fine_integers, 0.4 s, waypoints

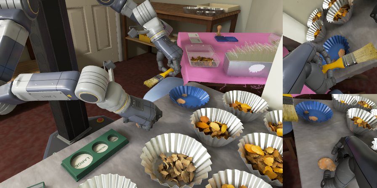R 503 -142 8, -23 31 -92, 81 59 -1, 26, tips 16 18 107, 16 75 108, 7 43 73, -10 40 65, -22 39 59. L 487 65 86, 1 9 -100, -99 11 0, 3, tips 17 -34 105, 21 -58 108, 6 -45 62, -10 -43 56, -22 -42 51. Base. Camera 787 -550 405, -49 71 -51, 83 56 -2
50254,-14230,837,-12647,-24708,-2444,2635,1597,1815,10662,1615,7549,10791,650,4350,7340,-972,3969,6522,-2162,3892,5864,48696,6468,8649,-20463,22957,962,265,1676,-3412,10546,2098,-5816,10752,632,-4537,6240,-994,-4300,5562,-2199,-4207,5059,0,0,0

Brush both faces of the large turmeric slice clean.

50280,-14090,858,-11631,-23014,-3606,2634,1591,1809,10667,1602,7555,10785,650,4322,7367,-974,3985,6627,-2143,3906,5895,51291,-46,5738,-19537,22398,2008,0,1952,-4761,9887,2131,-4458,9961,636,-4459,6314,-1006,-4326,5553,-2131,-4120,5121,-6,-3,0
